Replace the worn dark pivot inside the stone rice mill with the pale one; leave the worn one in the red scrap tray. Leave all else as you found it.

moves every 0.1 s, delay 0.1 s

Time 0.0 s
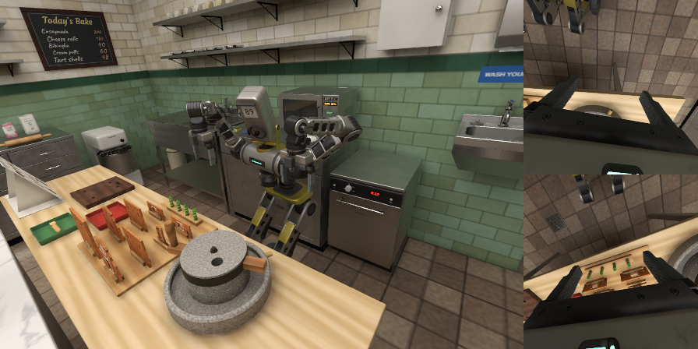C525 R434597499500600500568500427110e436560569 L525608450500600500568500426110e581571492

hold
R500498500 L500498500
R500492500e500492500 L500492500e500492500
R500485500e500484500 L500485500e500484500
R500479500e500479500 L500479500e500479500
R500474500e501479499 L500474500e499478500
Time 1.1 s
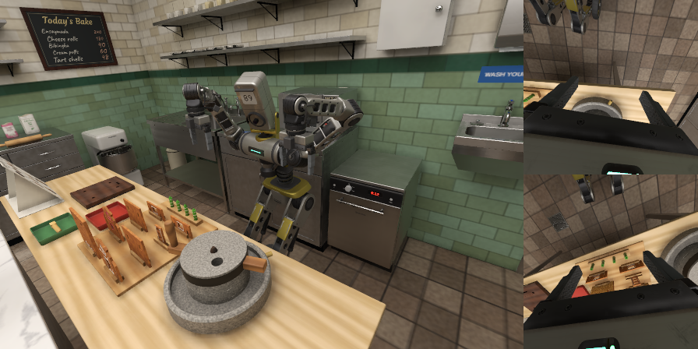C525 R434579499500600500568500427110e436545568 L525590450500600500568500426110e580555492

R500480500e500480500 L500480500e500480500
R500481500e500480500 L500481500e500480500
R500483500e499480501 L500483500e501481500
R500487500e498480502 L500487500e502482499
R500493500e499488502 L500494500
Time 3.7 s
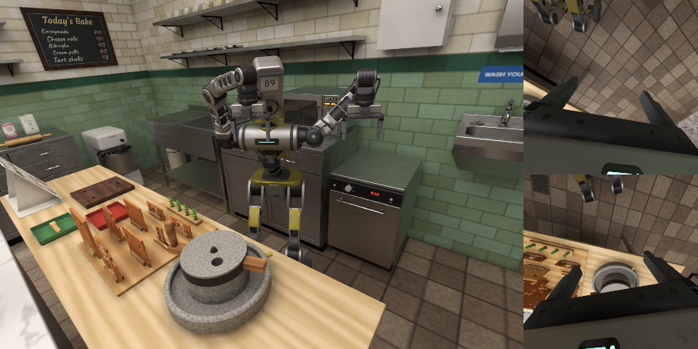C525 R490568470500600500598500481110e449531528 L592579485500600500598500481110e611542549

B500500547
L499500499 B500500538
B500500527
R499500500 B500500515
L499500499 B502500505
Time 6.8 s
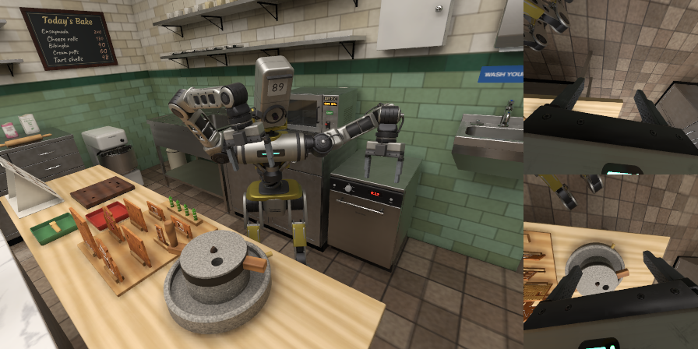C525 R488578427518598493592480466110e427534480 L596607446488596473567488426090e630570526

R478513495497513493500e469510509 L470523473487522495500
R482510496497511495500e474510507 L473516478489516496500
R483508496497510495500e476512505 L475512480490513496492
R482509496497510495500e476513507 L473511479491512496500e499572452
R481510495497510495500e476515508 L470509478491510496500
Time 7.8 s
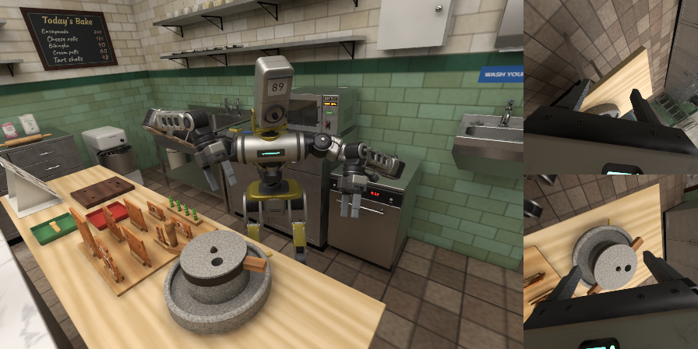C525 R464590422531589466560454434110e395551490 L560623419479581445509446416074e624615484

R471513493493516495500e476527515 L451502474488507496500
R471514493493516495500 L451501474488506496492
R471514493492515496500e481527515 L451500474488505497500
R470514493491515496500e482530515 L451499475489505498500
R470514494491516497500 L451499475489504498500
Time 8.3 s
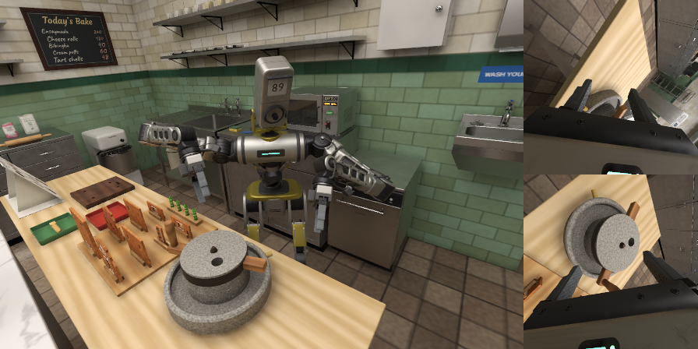C525 R448598418526579445534439428110e383565499 L533624406477569431494428430066e604623464

R470514494492516497500 L451499475489504498492
R470513493492515498500 L451499476489504498500
R470513493491515498500 L451498476489504499500
R472512495492514499500 L456498478490503500500
R476510496493512500500 L463498482492503500500
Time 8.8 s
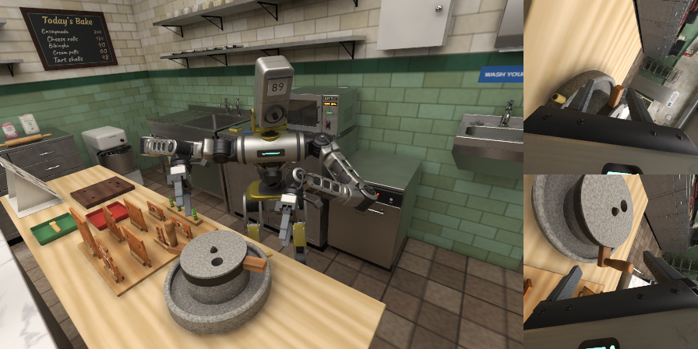C525 R432605415512568427510426433110e377580507 L506623393473554420486416447058e583625452

R483507497495508500500 L475499487495502500500
R490504498497505500500 L485500492497501500500
R496502499 L494501496
R499501500
R500500500500500500500
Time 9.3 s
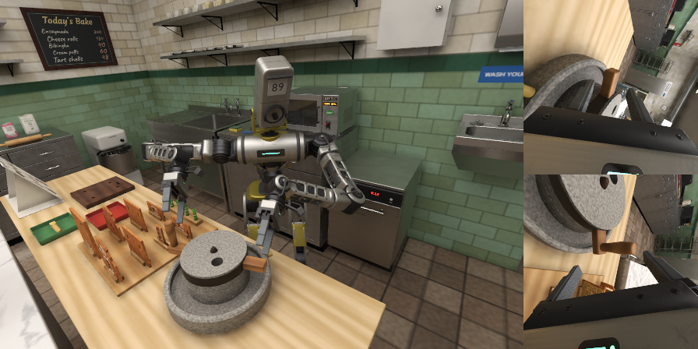C525 R424608414501561421501421439110e375585510 L493623387471547417484412456058e573625449

hold
L500500500
hold
R500501498 L500501497
R500504495 L500503492
R501508488 L499505489
R501512481 L498506488499500500500
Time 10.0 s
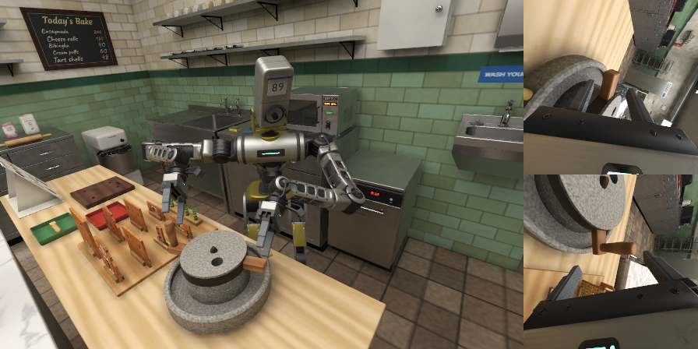C525 R424609413501561421501421439110e375585510 L493623386471547417485412455058e573625449

R501516478 L497507488
R501517478e504497483 L496507488
R501517479e504500483 L496506489
R501517480e504501484 L497505490
R501514482 L497504492
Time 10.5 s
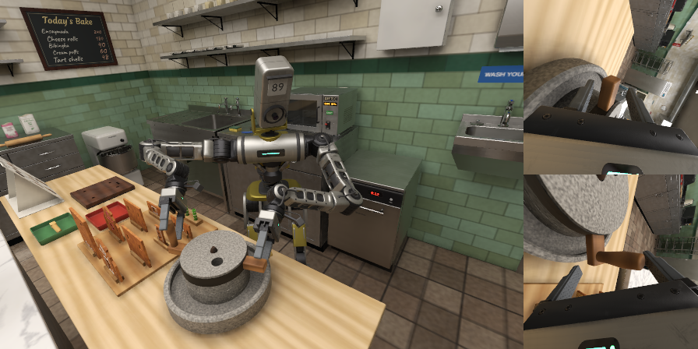C525 R424618402501562421501421438110e378582501 L491627379471547416485412456058e570625449

R501511486 L498504493
R500507490 L498503495
R500505493 L499502496
R500503495
R500502498
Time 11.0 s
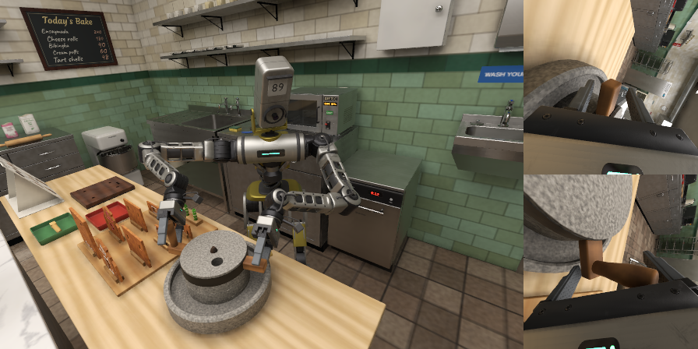C525 R424623394501561421501421439110e380581495 L490629376471547416484411456058e569625449

hold
hold
R500500500500500500460 L500501500500499500460
R500500500500500500460 L500501500500499500460
R500500500500500500460 L500500500500500500460
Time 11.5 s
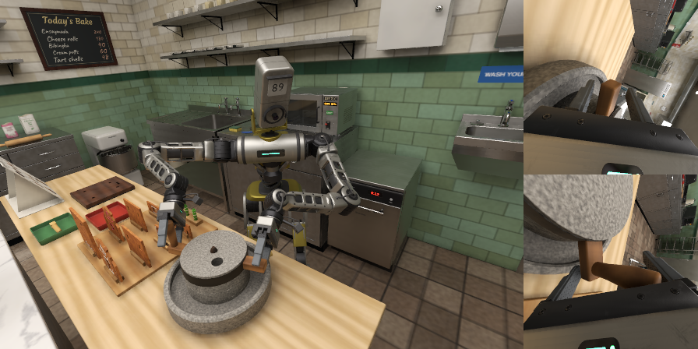C525 R424623394501561421501421439105e380581494 L490629376472546416485411456041e568625449

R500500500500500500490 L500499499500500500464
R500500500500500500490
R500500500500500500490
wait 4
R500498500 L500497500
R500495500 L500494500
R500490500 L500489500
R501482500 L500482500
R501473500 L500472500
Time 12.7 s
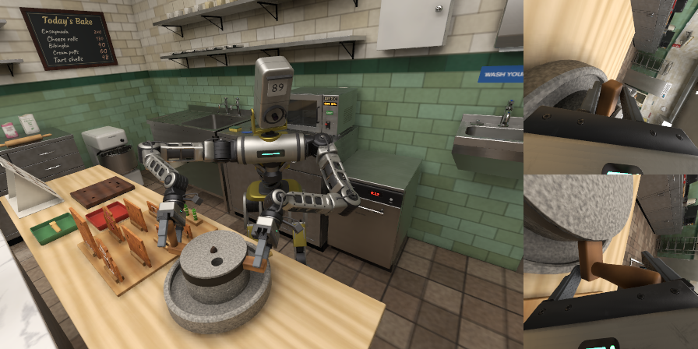C525 R424624394501562422501422438105e380581494 L490629376472547416485412456036e568626449

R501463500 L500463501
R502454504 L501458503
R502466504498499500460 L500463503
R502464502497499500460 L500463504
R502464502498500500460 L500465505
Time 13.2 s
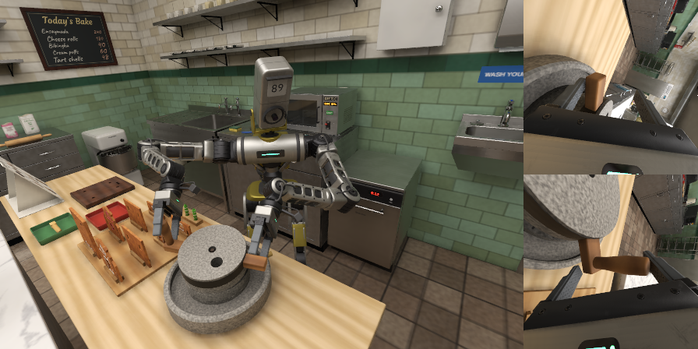C525 R424613393501563422501422437110e380578495 L490618375472548417485412454099e567619446

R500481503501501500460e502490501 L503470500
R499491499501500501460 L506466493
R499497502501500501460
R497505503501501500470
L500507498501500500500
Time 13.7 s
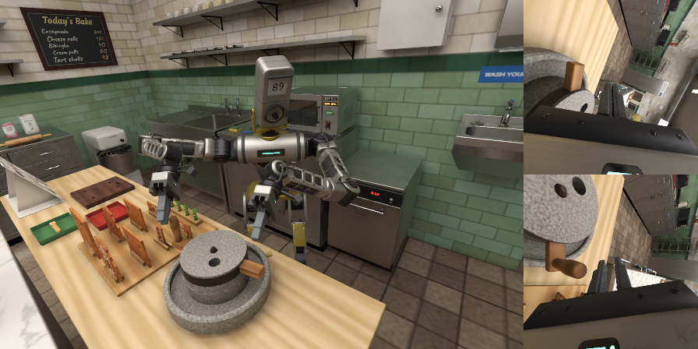C525 R425599394501561421501421439003e381574495 L490604376471546416485411456000e565613444

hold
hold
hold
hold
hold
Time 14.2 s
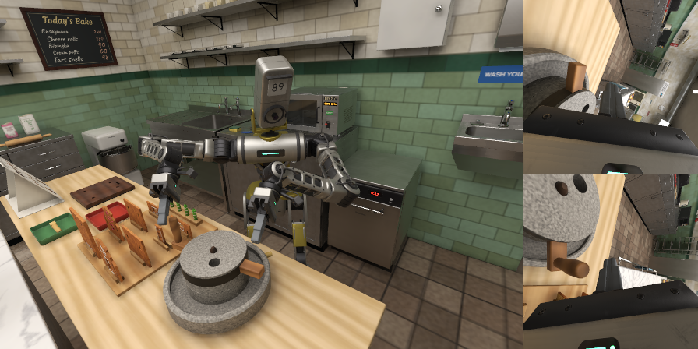C525 R424600394501561421501421439000e381575495 L490606376471547416485412456000e565613444

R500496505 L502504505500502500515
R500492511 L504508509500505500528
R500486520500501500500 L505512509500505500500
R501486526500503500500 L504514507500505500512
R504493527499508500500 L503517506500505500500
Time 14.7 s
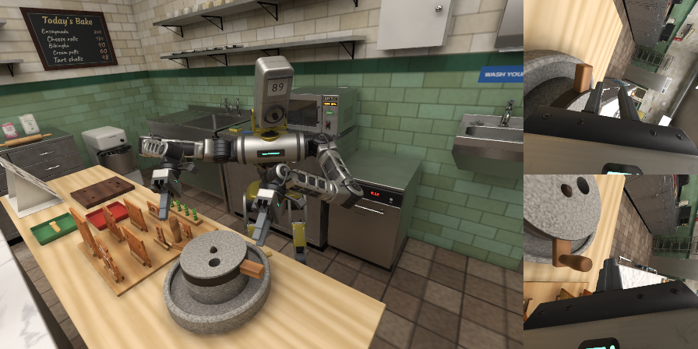C525 R424597399501561421500421439000e380575498 L491609378467547418483412457028e569616445

R508503524498512500500 L503517505500504500509
R511514520498517501500 L502518504500503500500
R512522518498520501540 L501517503500503500509
R513526517497521501540e517480473 L501515502501503500500
R513524516497520501540 L500512502
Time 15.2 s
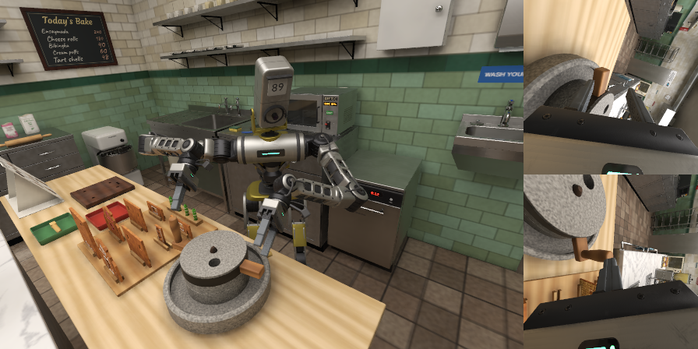C525 R429601411480558421486419443000e381573496 L492618381461547420480411458058e575622448

R510518512498515500540 L500509501500501500500
R506512507499510500540 L500506500
R502506504500505500540 L500503500500501500500
R501501501500501500530
hold
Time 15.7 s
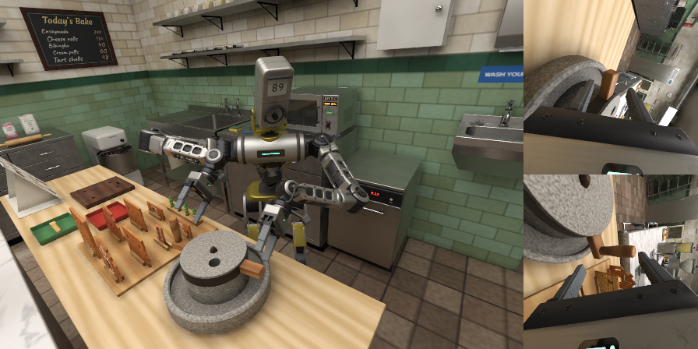C525 R434609417461555426475416451108e389566484 L492623382459547422479412458058e576625450

L500500500
R499500499
R498502497 L498503496
R496505493 L496505492500499499500
R493510486 L495506490
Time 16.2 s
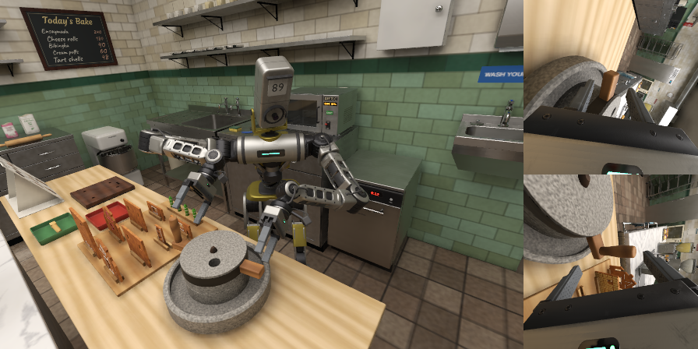C525 R433610416461555426475416451110e389567484 L492624380459547422478412458058e576625450

R490513480500499500500 L495506489
R489515478 L495507489
R489515479 L495507490
R490515481 L496506491
R491514482 L496504492
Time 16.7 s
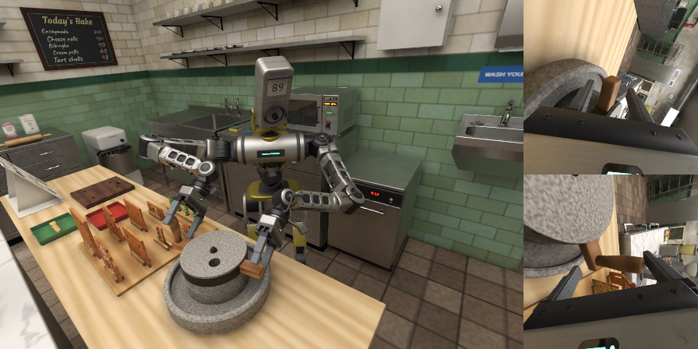C525 R427617405462555426475417451110e388571483 L489627375460547422478412458058e572625449

R493512485e501502496 L497503493
R494509488 L497503495
R496506491 L498502497
R497505494 L499502497
hold
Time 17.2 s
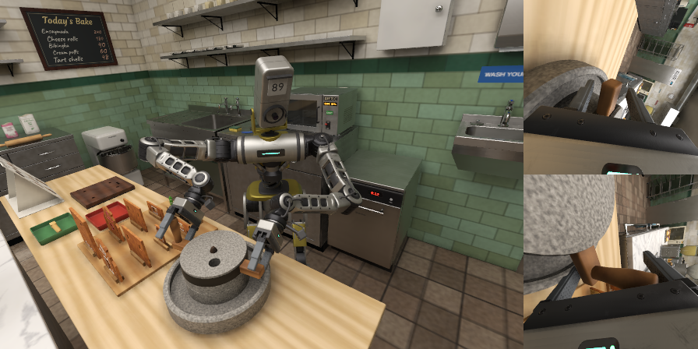C525 R424623398462555426475416451110e388573481 L488629372460547422478412458058e570624448

hold
R500499500500500500460 L500500500499500500460
R500499500500500500460 L500500500499500500460
R500500500500500500460 L500500500500500500460
R500500500500500500490 L500499500500500500490
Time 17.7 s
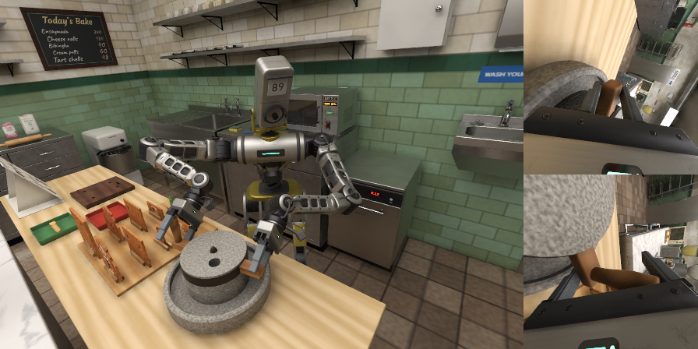C525 R424623398462555426475417451105e388573480 L487629371460546421478411459036e570625448

R500500500500500500490 L500499500500500500490
R500500500500500500490 L500499500501500500490
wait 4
R500498500 L500498500
R501496500 L500496500
R501492500 L500492500
R501487500 L500487500
R501483500 L500482500
R500479501 L500478501499500500500
R501479502 L500477502
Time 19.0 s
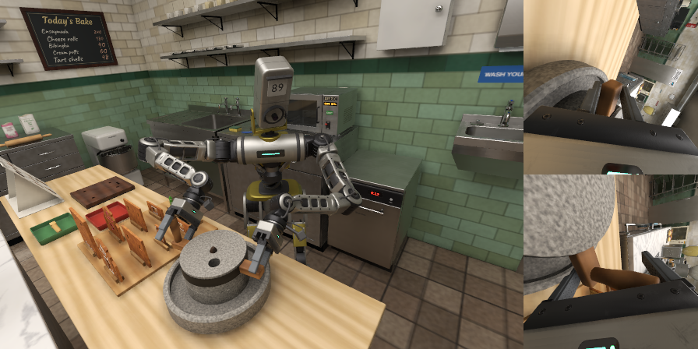C525 R423622398462557427475418449105e389573481 L487629371460549422478413456036e569624448

R503478505 L502478505
hold
hold
hold
hold
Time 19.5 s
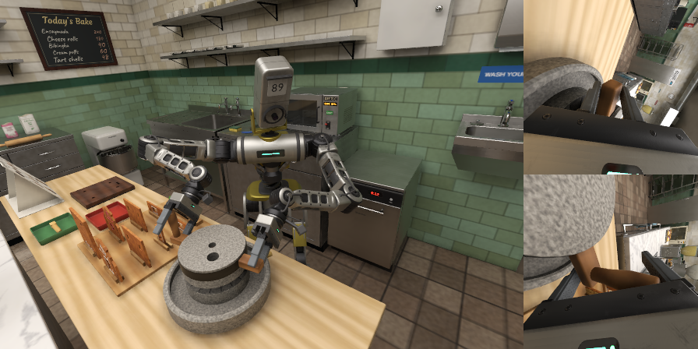C525 R424617398462556427474417450105e388572482 L487623371460548422478412458036e569621447

L501491504
hold
R502490504 L501490504
R502488504 L501488505
R503487505 L501487506
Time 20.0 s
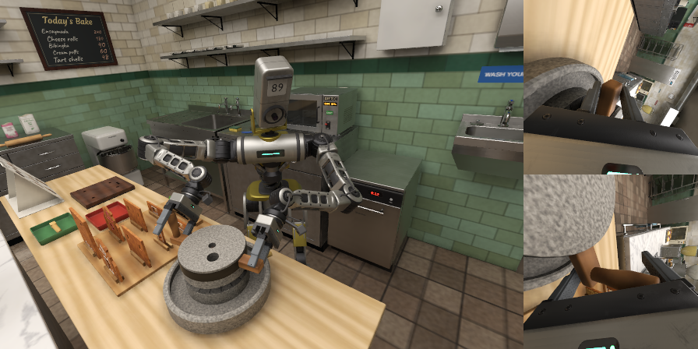C525 R423617398462556427474417450105e388572482 L487624371460548422478412458036e569621447

hold
R503490504 L501490505
R503490503 L501490504
hold
hold
R502488503 L500489504
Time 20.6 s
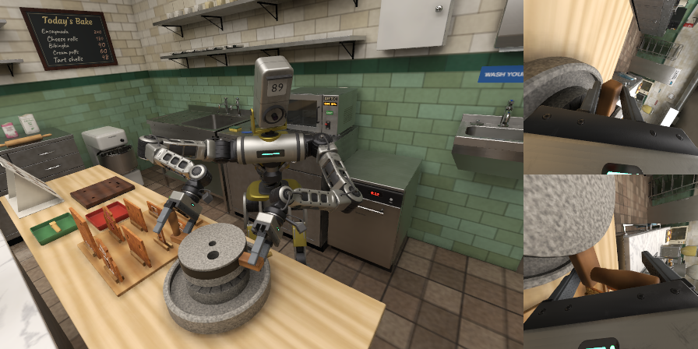C525 R424616398462557427474418450105e388571482 L488622372460547422478412458036e569621447

R502486503 L500486504
R503479503 L500479504
R503473503 L501473504
R503468503e502489504 L501468504
R502466503e502489505 L500466504
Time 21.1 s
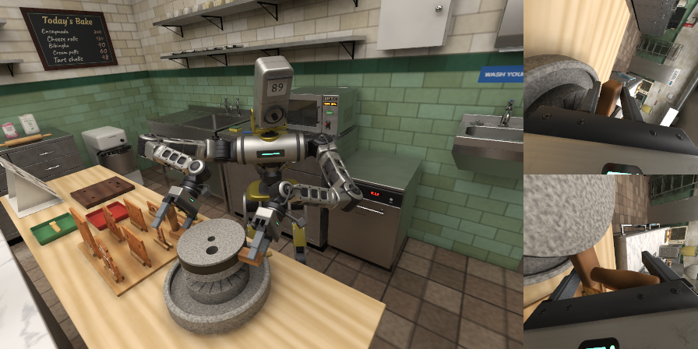C525 R424611398462557427474418449105e388570483 L488617372460548422478412458036e569619446

R502466503e502490504 L500466504
R503467503e502490503 L500468504
R503472503e503491502 L501473504
R503478503e502494502 L501478504
R503484503e502496501 L500484504
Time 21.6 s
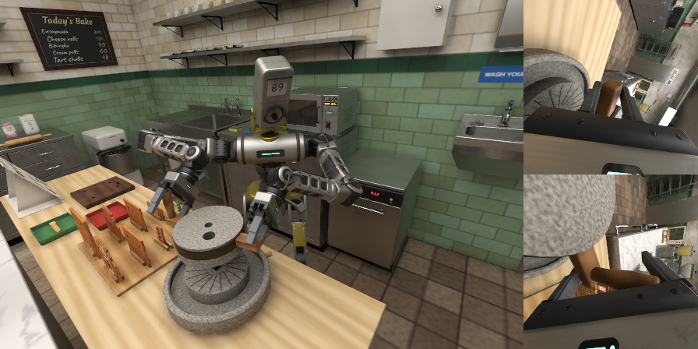C525 R424600398462557427474418449105e389566485 L488606372460548422478412458036e567612444

Re501496501
hold
hold
L501491505
R506491503 L504491504
R510491501 L508491503
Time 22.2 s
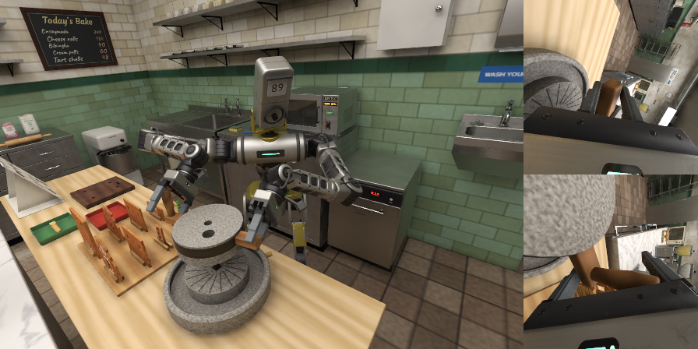C525 R424599398462557427474418450105e389565485 L488605371460547422478412458036e567611444

R518490498 L516491500
R525490496498499501500 L523490498500499500500
R533490494 L531490496
R539490492e528486477 L537490495
R543490491e532486475 L541491494
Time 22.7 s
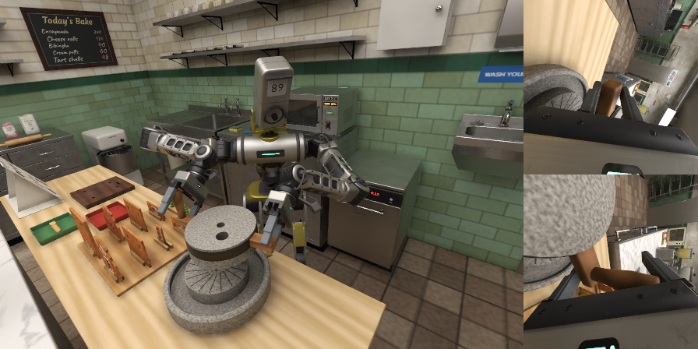C525 R435599394463557427474418449105e395562478 L499605368460547421478412458036e574612445

R544490491497498501500e534488476 L542491493500499500500
R543491491497498501500e534491478 L541491493
R542492492e535493480 L540493494500499500500
R541496492e536496481 L540496494
R540498492497498501500e535499482 L539498494500499500500
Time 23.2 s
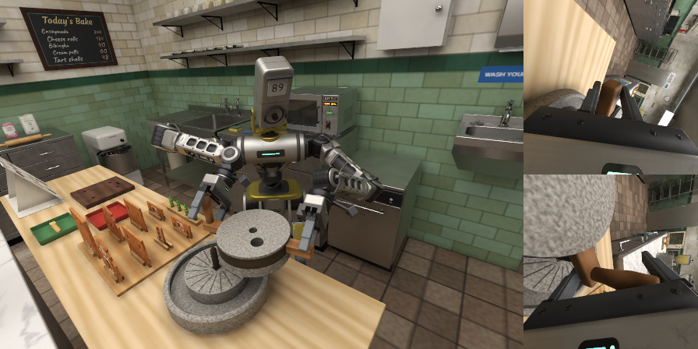C525 R456600387463557426475418449105e412558465 L521605362461547421479412458036e587613449

R539502492e534502483 L537502494500498500500
R537505492e535504484 L536506495
R536510493e534508485 L535510495
R535513493498499501500e534510486 L534512495
R534514494e533512488 L533514496500499500500
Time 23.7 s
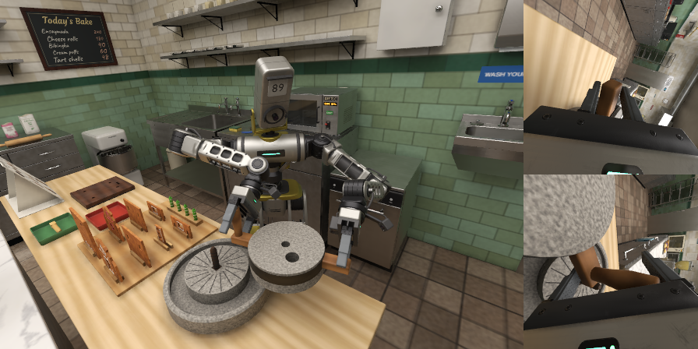C525 R476608380464557426476418449105e431561455 L541614356462547420480412458036e597616455

R533515494497499501500e533514489 L532514496
R532515494e533515491 L531515496
R531515494497498501500e533515493 L530514496500499499500
R529516495e531516495 L528515497
R526516495e529518496 L525516497
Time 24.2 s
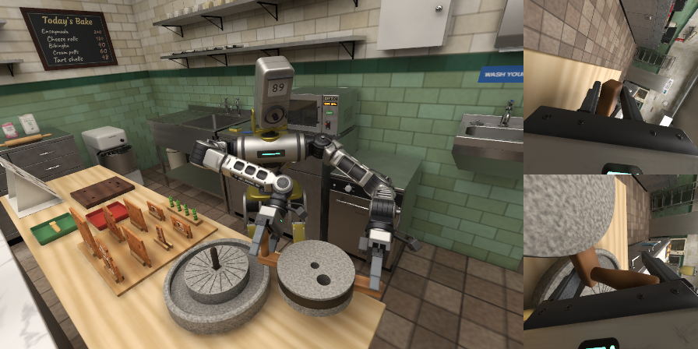C525 R493622375466557425476418448105e448570449 L558627351463547420480412458036e603620460

R523517496e526518498 L522516498500499500500
R519517497e524518499 L519516499
R515514498e520516500 L515513500
R511511499e516511501 L511510500
R507508501 L506507501
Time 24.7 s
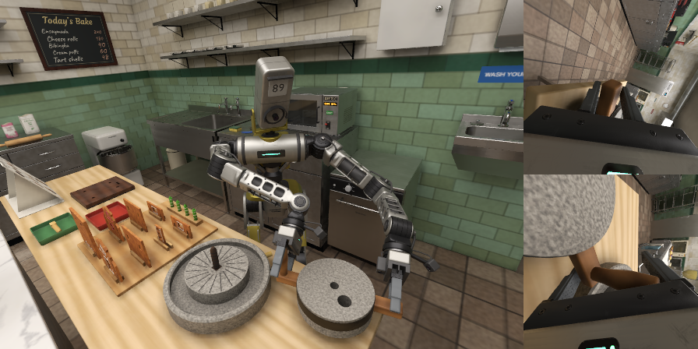C525 R504636371466557425477418448105e461581447 L569642348464547419480412458036e604624463

R504505502 L503504502
R501501502 L500500503
R500496502 L499495503
hold
hold
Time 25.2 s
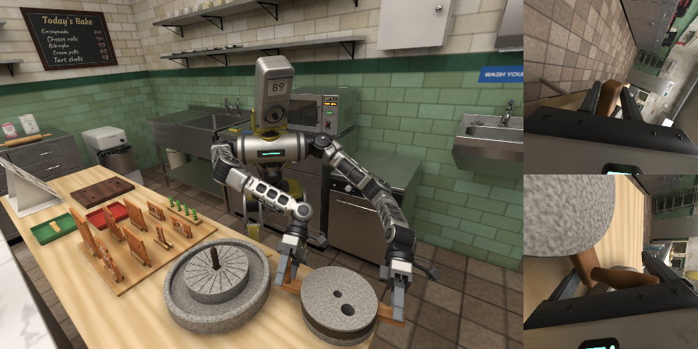C525 R505642371466556425477417449105e465586447 L570647347464546419480411458036e602626463

R499494503 L498494503
R499497503 L498496503
R499498502 L499497503
hold
hold
R499500501499499500510 L498499502501500500522
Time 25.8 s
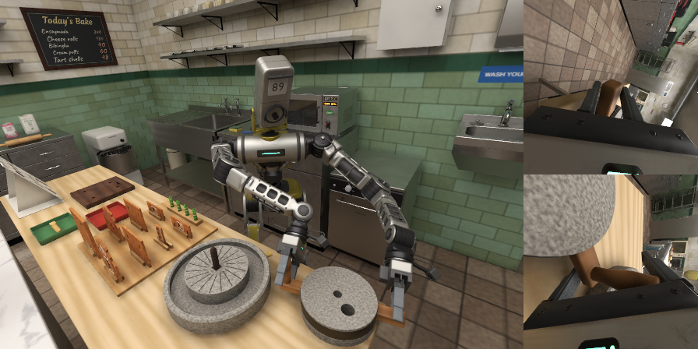C525 R505642371466556424477417449105e465586447 L570647347464546419480411458036e602626463

R499499501 L498497502
hold
hold
R499501501
hold
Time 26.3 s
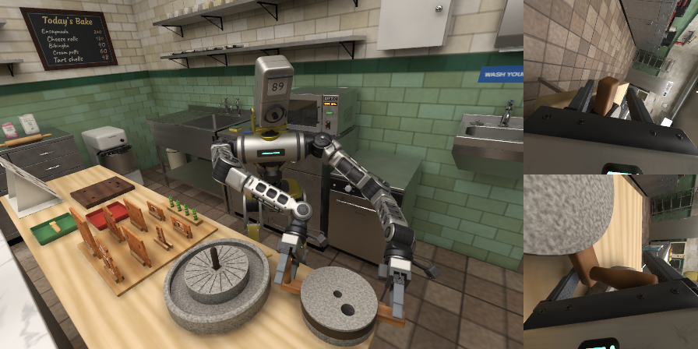C525 R505641371467555424478417450110e465586447 L570646348464546419481411458058e602625463

hold
hold
R500500500
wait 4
R500501500 L500500500
R499502499 L500502499
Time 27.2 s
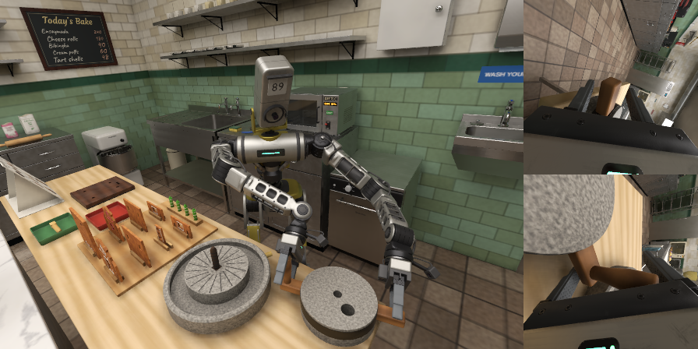C525 R505641371466555424478417450110e465586447 L570647348464547419480412458058e602625463

R499502498 L500503498
R499501498 L499502498
hold
R500500500
hold
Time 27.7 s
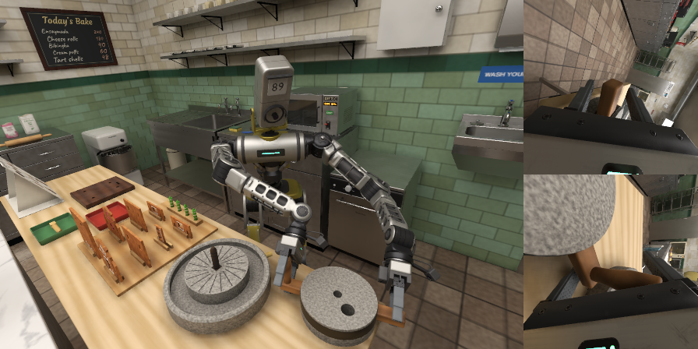C525 R505642370467555424478417449110e465587447 L570648347464547419480412458058e601626463

R500500500500501500496
hold
R501500501500500500500
R502498504 L502498503
R504495508 L504495508
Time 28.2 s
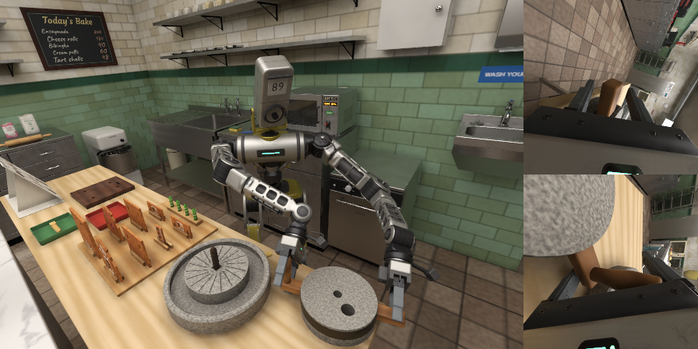C525 R505642370466555424477417450107e465587447 L570648347464547419480412458058e601626463

R507489516 L507490516
R510483524 L510485523
R510479528500500499500 L510478523
R506479526501501496489 L507474517
R496483517502501491500 L503481509
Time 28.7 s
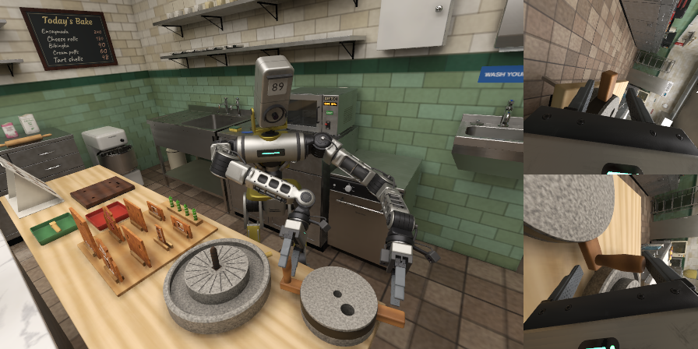C525 R509635381467556424476417449106e464581447 L574640357464547419480412458058e610624470

R486488508504502486478 L501492503
R475491499505502480500
R468496492506501475486
R462496488506500473500
R461497491506498473490
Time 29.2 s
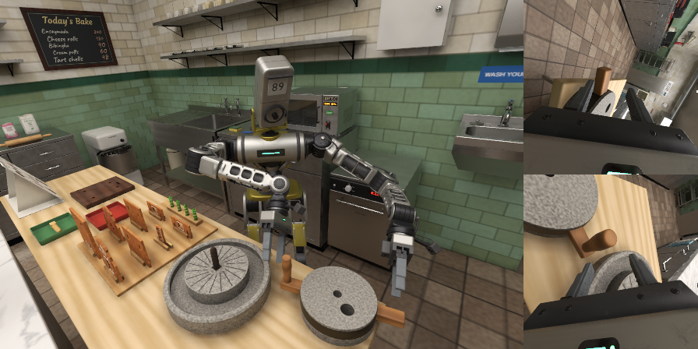C525 R498629382488570430449435444064e443576447 L575636358464547419480412458058e612622471

R460496496504497473500
R459495500503496474492
R459495505502495475500
R459495509501493475500
R458495514500492476500e446516546
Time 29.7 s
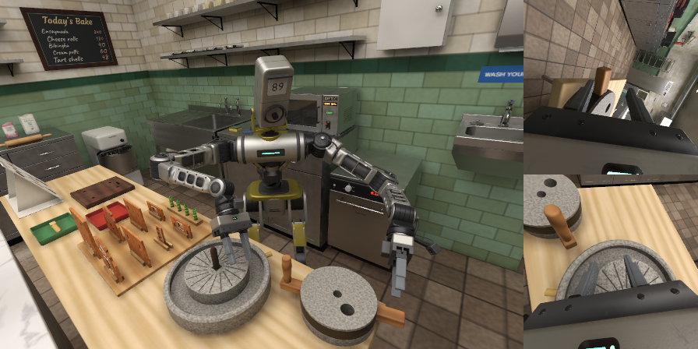C525 R476627383529570435429469436046e405584459 L575636358464547419480412458058e612622471

R457493519499492477500
R458492522498492478500
R458495523497491479500e468528550 Le500500501
R464494520496491482500e478530544
R471496516496492485500
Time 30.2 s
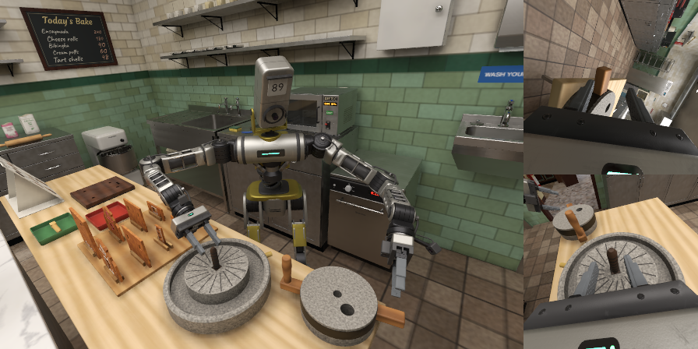C525 R453623394564548439433495426046e382595487 L575636358464547419480412458058e612623471

R486499508496494489500
R501503498
R508504494
R505502497500499500500
R501500500
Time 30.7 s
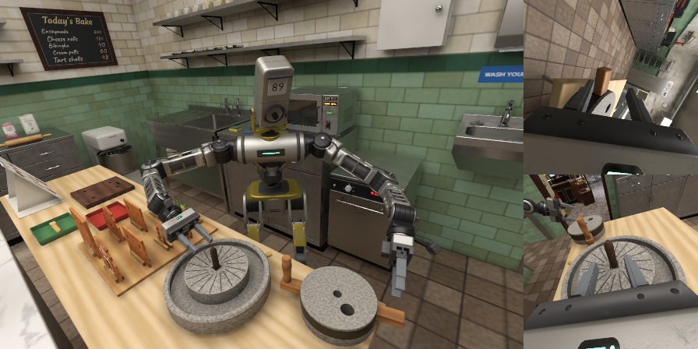C525 R450624396573536442438500422046e379602494 L575636358464547419480412457058e612623471

hold
hold
R504502498
R508504495
R513506491
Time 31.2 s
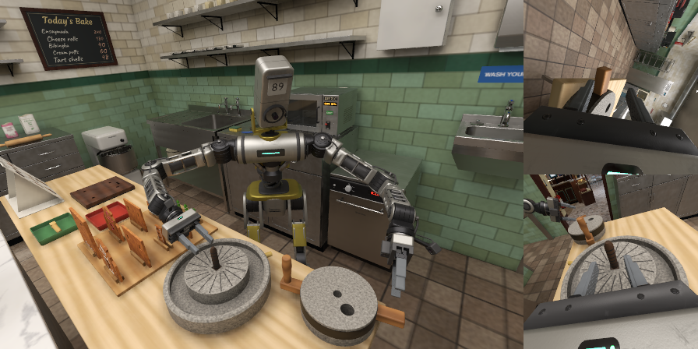C525 R451624395573536442438500421046e380602493 L575636358464547419480412458058e612623471

R516507489
R515507489
R513507491
R509505494
R505502496
